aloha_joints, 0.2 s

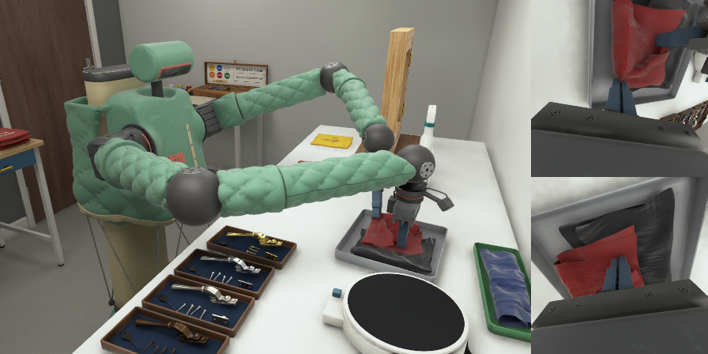R joints 99 30 -95 77 -83 92 -131, 932 -146 28, 0 0 -100, -4 -100 0, 2. L joints 113 27 -112 94 113 -50 55, 848 -52 43, 17 -43 -89, -12 -90 41, 2. Torso joints 458. Base. Camera 1003 -1059 558, -41 83 -39, 90 45 0
[1.971, 0.463, -1.956, 1.645, 1.978, -0.874, 0.960, 0.02, 1.736, 0.527, -1.650, 1.344, -1.441, 1.601, -2.289, 0.02, 0.458, 0.000, 0.000, 0.000]

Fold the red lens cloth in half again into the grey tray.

[1.971, 0.463, -1.956, 1.645, 1.978, -0.874, 0.959, 0.02, 1.737, 0.528, -1.649, 1.345, -1.441, 1.602, -2.289, 0.00, 0.458, 0.000, 0.000, 0.000]
